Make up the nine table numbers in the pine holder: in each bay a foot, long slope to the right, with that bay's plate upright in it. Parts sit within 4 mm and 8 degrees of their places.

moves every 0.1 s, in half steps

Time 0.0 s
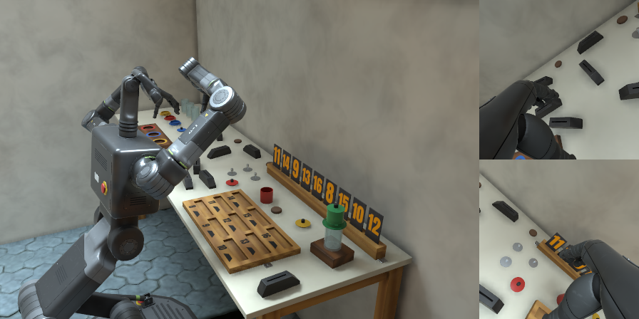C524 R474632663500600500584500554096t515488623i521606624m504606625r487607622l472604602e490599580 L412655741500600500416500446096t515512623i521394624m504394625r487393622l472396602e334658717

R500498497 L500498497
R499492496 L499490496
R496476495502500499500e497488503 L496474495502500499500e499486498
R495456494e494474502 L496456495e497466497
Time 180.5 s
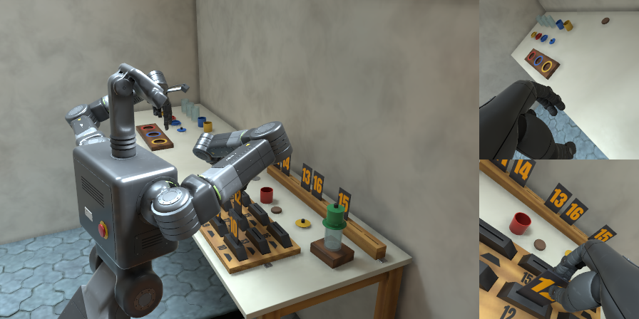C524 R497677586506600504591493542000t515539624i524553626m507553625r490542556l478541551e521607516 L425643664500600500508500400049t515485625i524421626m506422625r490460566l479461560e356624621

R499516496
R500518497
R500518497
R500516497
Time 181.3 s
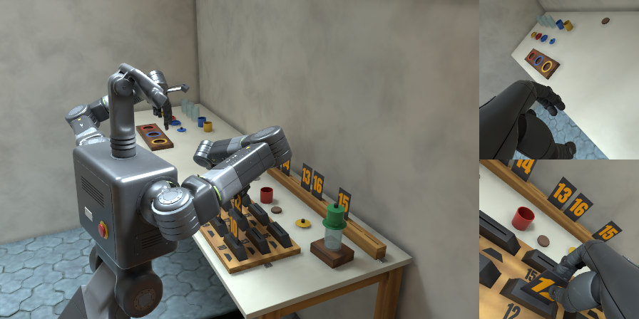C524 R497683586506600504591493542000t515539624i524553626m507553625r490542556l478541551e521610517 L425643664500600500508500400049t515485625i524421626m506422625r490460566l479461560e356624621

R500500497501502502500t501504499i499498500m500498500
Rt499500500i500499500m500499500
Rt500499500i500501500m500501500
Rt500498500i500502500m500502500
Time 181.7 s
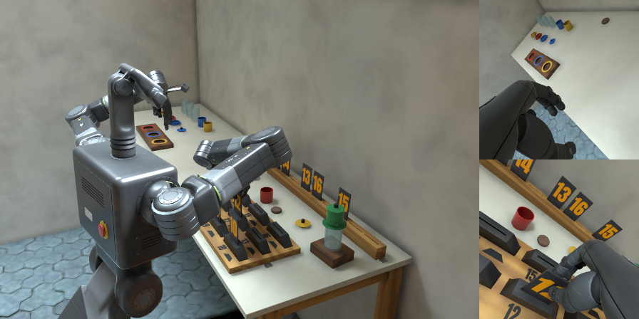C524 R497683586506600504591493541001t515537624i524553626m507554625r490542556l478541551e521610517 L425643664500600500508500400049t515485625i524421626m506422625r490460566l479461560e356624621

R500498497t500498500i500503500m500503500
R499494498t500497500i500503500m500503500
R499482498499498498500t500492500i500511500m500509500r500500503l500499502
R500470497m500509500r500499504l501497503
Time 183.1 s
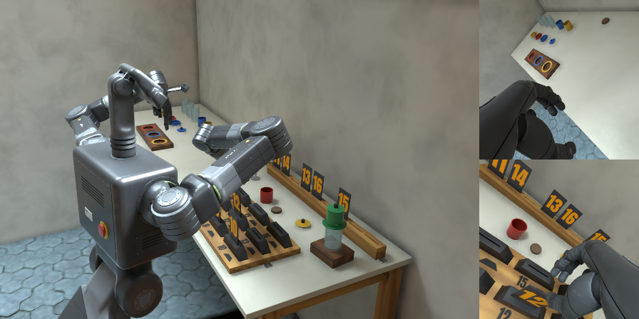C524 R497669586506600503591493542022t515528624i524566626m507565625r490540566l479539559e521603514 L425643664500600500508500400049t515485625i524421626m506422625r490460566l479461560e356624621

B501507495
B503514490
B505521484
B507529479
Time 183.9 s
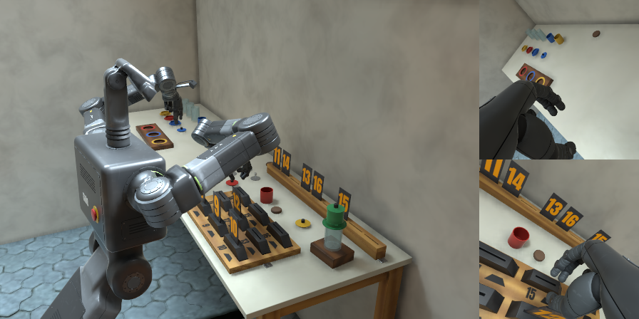C524 R497669598507600503595493531022t515528624i524566626m507565625r490540566l479539559e512603524 L435642684500600500496500400049t515485625i524421626m506422625r490460566l479461560e361624649

B514553461
B515556458
B515558457
B515559456
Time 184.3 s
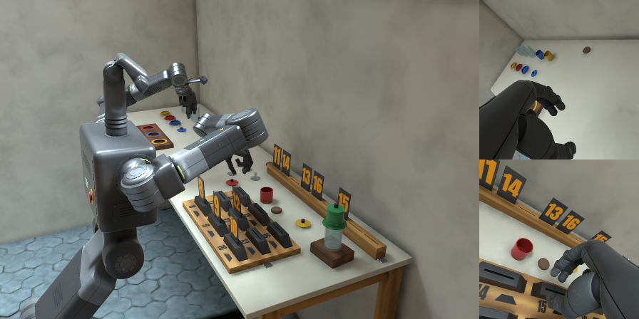C524 R499669610507600502598493519022t515528624i524566626m507565625r490540566l479539559e505603536 L447642703500600500484500401049t515485625i524421626m506422625r490460566l479461560e370624678

B515558457
B515557458
B514555459
B513551462
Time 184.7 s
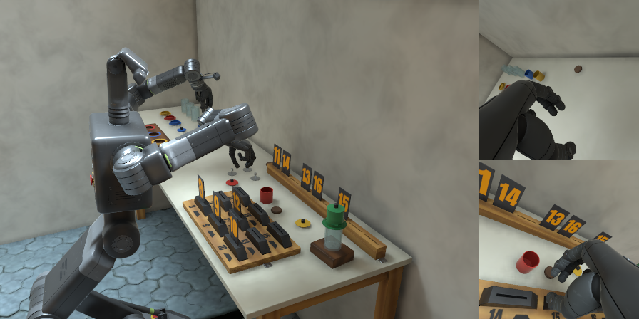C524 R502669624507600501600493507022t515528624i524566626m507565625r490540566l479539559e498603548 L463643722500600500472500404049t515485625i524421626m506422625r490460566l479461560e383624707

B512548465
B511544468
B509538472
B507531477
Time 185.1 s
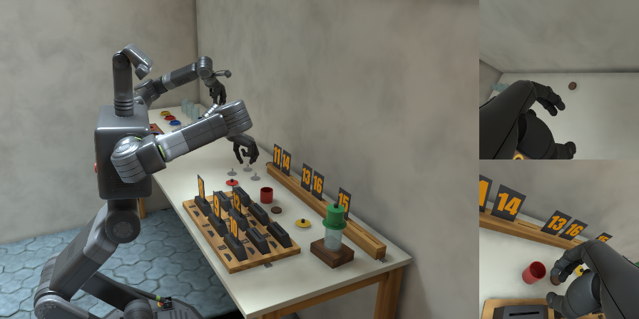C524 R506669633507600500600493497022t515528624i524566626m507565625r490540566l479539559e495603558 L477643735500600500463500407049t515485625i524421626m506422625r490460566l479461560e396624727

B505524482
B504518487
B503511492
hold
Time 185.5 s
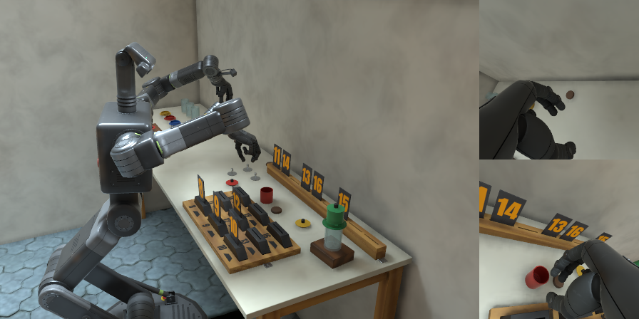C524 R507669637507600500599493493022t515528624i524566626m507565625r490540566l479539559e493602562 L483643740500600500458500409049t515485625i524421626m506422625r490460566l479461560e402624736

hold
hold
hold
hold
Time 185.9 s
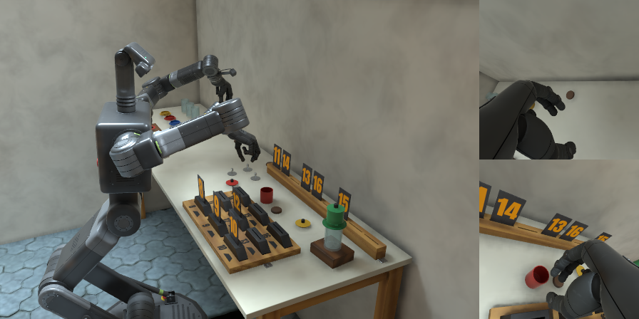C524 R507669636507600500599493493022t515528624i524566626m507565625r490540566l479539559e493602562 L482642740500600500459500409049t515485625i524421626m506422625r490460566l479461560e402624736

hold
hold
hold
hold
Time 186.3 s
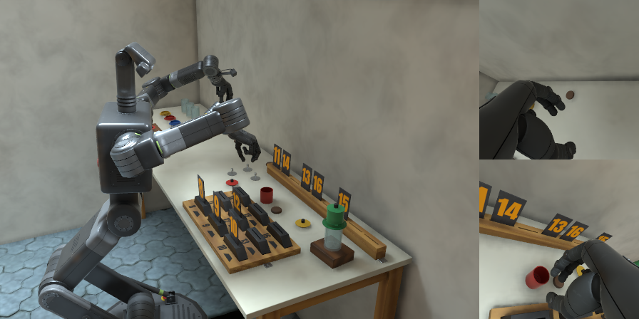C524 R507669637507600500599493493022t515528624i524566626m507565625r490540566l479539559e493603562 L482643740500600500459500409049t515485625i524421626m506422625r490460566l479461560e402624736

hold
hold
R517498499500498500500
R538498499500494500500
R567498498500488503500
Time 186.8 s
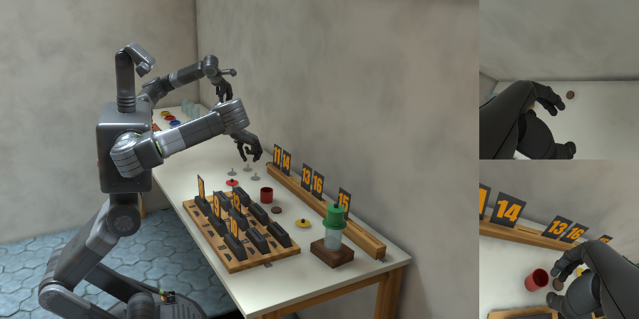C524 R510669637507600500600493494022t515528624i524566626m507565625r490540566l479539559e494603561 L482642740500600500459500409049t515485625i524421626m506422625r490460566l479461560e402624736

R588500498501480504500
R602500500501474504500
R611500500500472503500
R613498500500472503500
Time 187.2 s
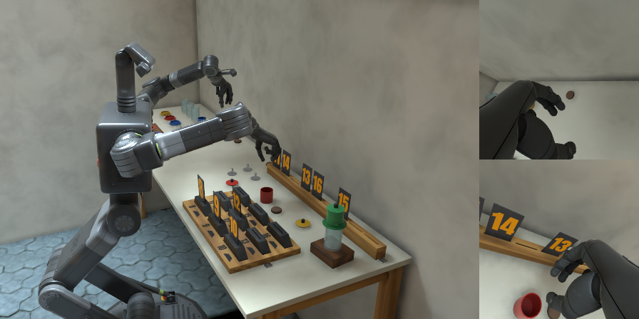C524 R530669637504600500599496510022t515528624i524566626m507565625r490540566l479539559e496607556 L482642740500600500459500409049t515485625i524421626m506422625r490460566l479461560e402624736

R612498502500470503500
R611498500500470503500
R611500500500472503500
R608502500500472503500
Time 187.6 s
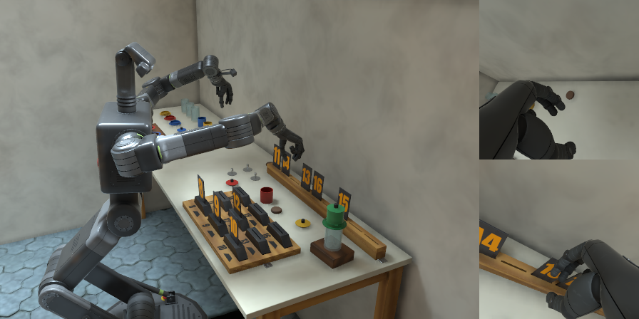C524 R552669638501600500595499530022t515528624i524566626m507565625r490540566l479539559e497613556 L482642740500600500459500409049t515485625i524421626m506422625r490460566l479461560e402624736

R598506503500476503500
R572514501501484502500
R541520502
R516514500502496499500
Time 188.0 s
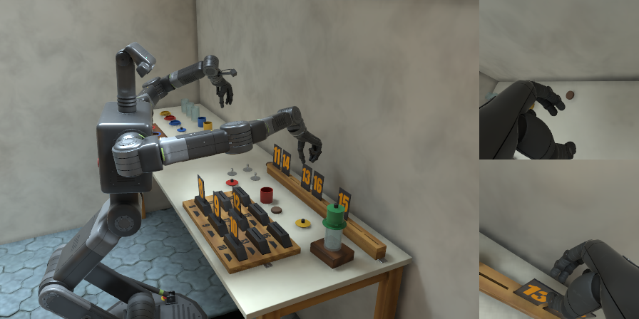C524 R567672638499600500591501541022t515528624i524566626m507565625r490540566l479539559e497621565 L483643740500600500459500409049t515485625i524421626m506422625r490460566l479461560e402624736

R504504499
hold
hold
hold
hold
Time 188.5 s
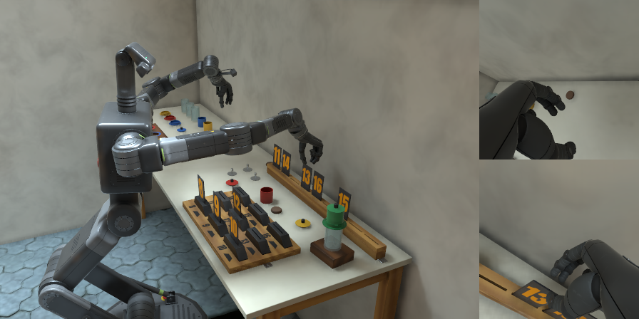C524 R568673638500600500591500542022t515528624i524566626m507565625r490540566l479539559e497622565 L482643740500600500459500409049t515485625i524421626m506422625r490460566l479461560e402624736

hold
R500498497
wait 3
R495502494
R489506491
R489506491
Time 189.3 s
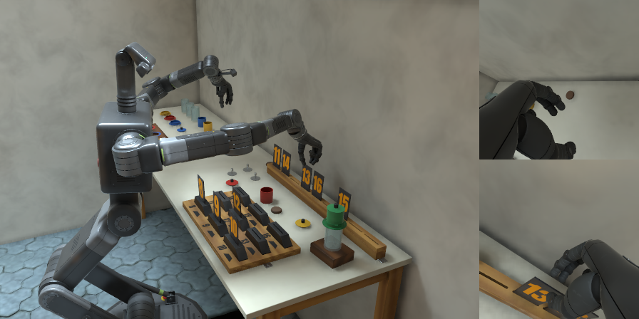C524 R567674638500600500591500542022t515528624i524566626m507565625r490540566l479539559e497622563 L482643740500600500459500409049t515485625i524421626m506422625r490460566l479461560e402624736

R493508495
R499518498
R500532500
R500540500
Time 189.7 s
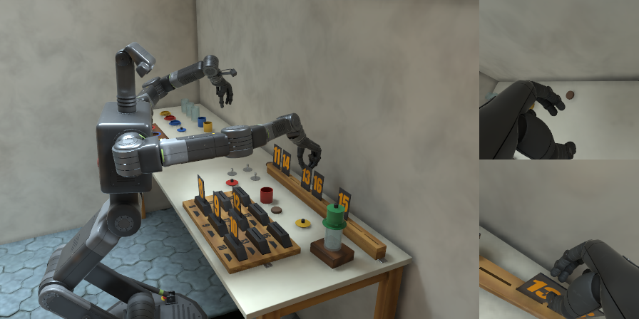C524 R566679638500600500591500542022t515528624i524566626m507565625r490540566l479539559e498623563 L482643740500600500459500409049t515485625i524421626m506422625r490460566l479461560e402624736

R500538497
R499524496
R500508497
hold
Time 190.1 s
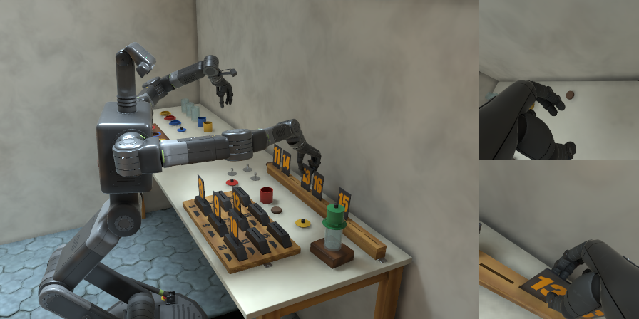C524 R567683637500600500591500542022t515528624i524566626m507565625r490540566l479539559e498626563 L483642740500600500459500409049t515485625i524421626m506422625r490460566l479461560e402624736

hold
hold
Rt500505500i500493499m500494500
hold
Ri500493500m499494500
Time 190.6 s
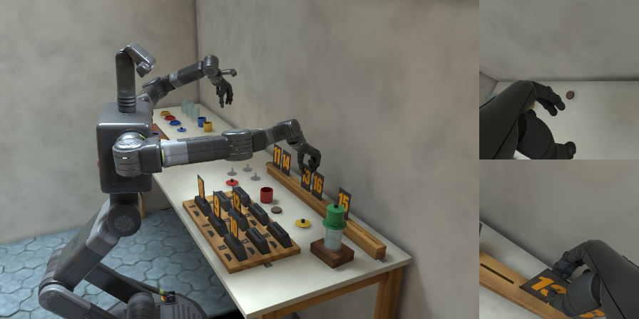C524 R566683638500600500591500542012t515532624i524560625m507560626r490540566l479539559e498626563 L482643740500600500459500409049t515485625i524421626m506422625r490460566l479461560e402624736

Rt500504500i500495500m499494500
Rt500504500i500495500m500494500
Rt500504500i500494500m500494500
Rt500504500i500495500m500495500
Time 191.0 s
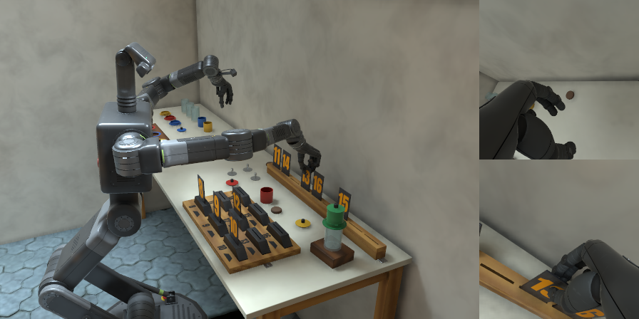C524 R566683638500600500591500542002t515536624i524554626m506553626r490540566l479539559e498626563 L482643740500600500459500409049t515485625i524421626m506422625r490460566l479461560e402624736

Rt500504500i500496500
R500490497t500502499i499498499m500498499
R500474497t501506498i499497499m500497498r500500498l500500499
R499454493t501509497i499496498m500496497r500500497l501500497
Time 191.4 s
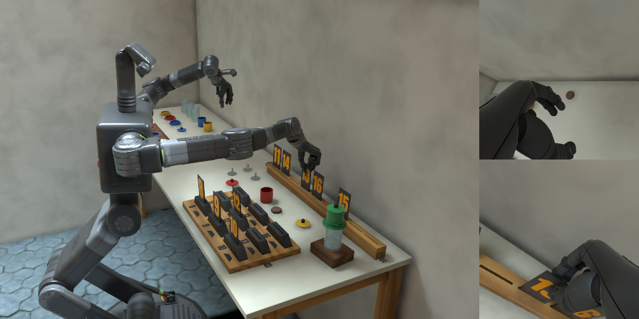C524 R567680638500600500591500542000t515537624i524552626m506552626r490540565l479539559e498625563 L483643740500600500459500409049t515485625i524421626m506422625r490460566l479461560e402624736

R494440484
R486442459t501509497i499495498m499496498r500500497
R477454427m499495498r500500497l501500498
R471472401499500498500l500500498
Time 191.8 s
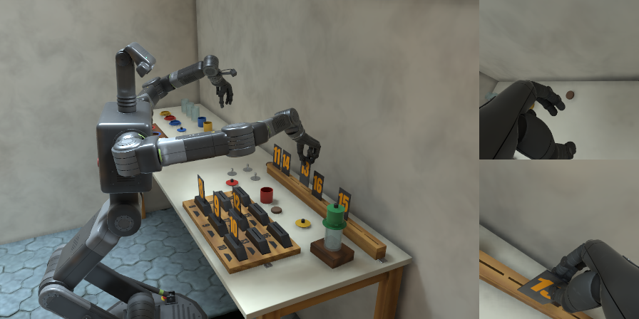C524 R563670628501600500591499542000t515538624i524552625m506552625r490540562l479539556e499618552 L482643740500600500459500409049t515485625i524421626m506422625r490460566l479461560e402624736

R466486390502500499500r500500497l500500498
R462494391502500499500r500500497l500500498
R463498392
R460498395500500500500r500501498l500501498
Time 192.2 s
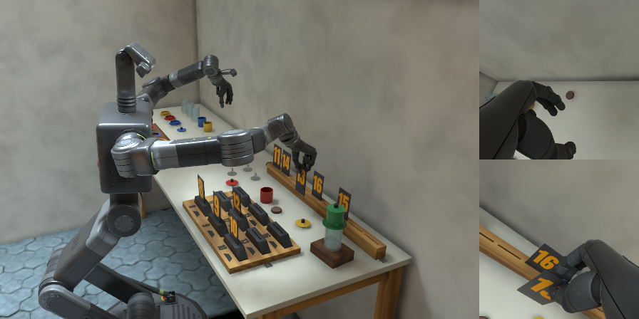C524 R556669606502600501591498542000t515538624i524551625m506551625r491540559l479539553e497615528 L483642740500600500459500409049t515485625i524421626m506422625r490460566l479461560e402624736

R454500394500500500500
R448500399
R442500402500500500500r499501499l500501499
R439500404e448500405
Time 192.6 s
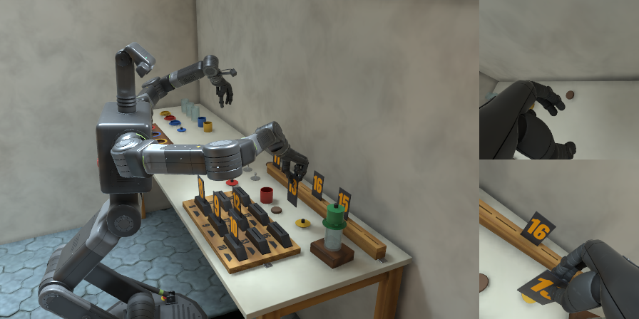C524 R545669586503600501591496542000t515538624i524551625m506551625r490541557l478541552e489615506 L482642740500600500459500409049t515485625i524421626m506422625r490460566l479461560e401624736

R434500407500500500500e439498410
R429500414500500500500r500501499l500501499
R424500417500500500500
R424500420
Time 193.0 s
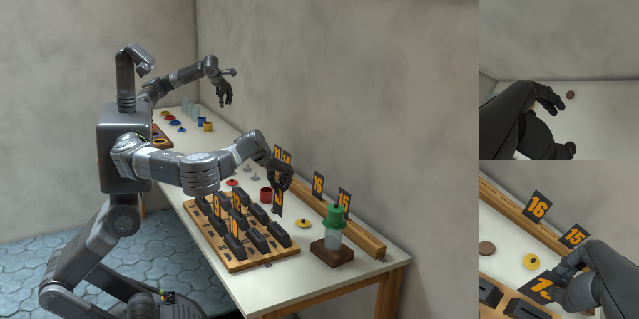C524 R531669569504600502591495541000t515538624i524551625m506551625r490542556l478542551e475616487 L482642740500600500459500409049t515485625i524421626m506422625r490460566l479461560e401624736

R422500422500500500500r500502499
R424504423 L502498499
R428510428500500500500
R443518443
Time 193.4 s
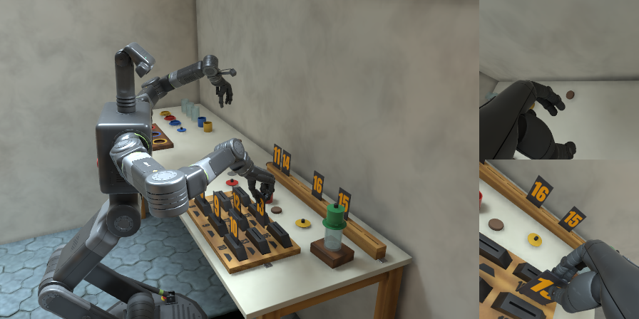C524 R517670555505600502591494541000t515538624i524551625m506551625r490543556l478542551e457622473 L482642740500600500459500409049t515485625i524421626m506422625r490460566l479461560e401624736

R467528465
R489528483
hold
hold
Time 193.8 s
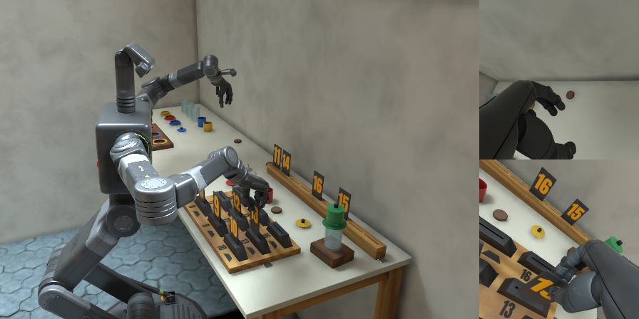C524 R512674551505600502591495541000t515538624i524551625m506551625r490543556l478542551e451625469 L482642740500600500459500409049t515485625i524421626m506422625r490460566l479461560e401624736

hold
R502500499
hold
R508506503
